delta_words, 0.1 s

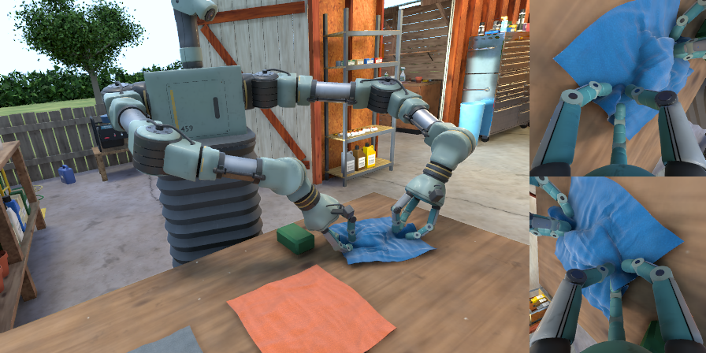R 169 412 668, 58 80 12, -79 59 -17, 15, tips 0 -14 147, 18 5 146, -14 4 146. L 320 411 699, -49 86 -11, -85 -50 -18, 25, tips 0 20 146, 19 -7 146, -20 -7 146. Camera 428, -2 33 95, 100 8 0

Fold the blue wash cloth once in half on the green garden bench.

R left 2 down 5 tipaway 0 close 9t500506500i494502501m505501501 L right 2 down 5 away 1 tipaway 0 close 7t500496501i495499501m505498501
